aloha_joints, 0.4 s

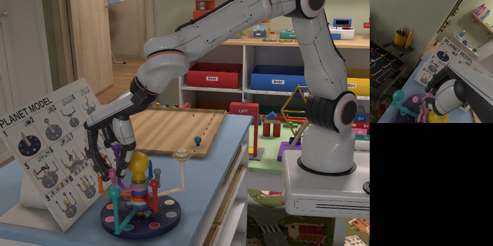R joints -45 20 89 -54 63 56, 590 397 146, -1 1 -100, 98 -17 -1, 14, tips 22 48 176, 34 82 178, 9 84 177, -14 61 79, -31 59 72. Torso joints 358. Base. Camera 268 1311 590, 16 -93 -33, -99 -16 -2
[-0.785, 0.355, 1.550, -0.944, 1.101, 0.976, 0.10, 0.022, 0.048, 0.176, 0.034, 0.082, 0.178, 0.009, 0.084, 0.177, -0.014, 0.061, 0.079, -0.031, 0.059, 0.072, 0.358, 0.000, 0.000, 0.000]

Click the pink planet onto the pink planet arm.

[-0.785, 0.364, 1.568, -0.947, 1.075, 1.004, 0.00, 0.024, 0.063, 0.172, 0.032, 0.074, 0.176, 0.009, 0.079, 0.175, -0.015, 0.061, 0.079, -0.030, 0.059, 0.073, 0.358, 0.000, 0.000, 0.000]
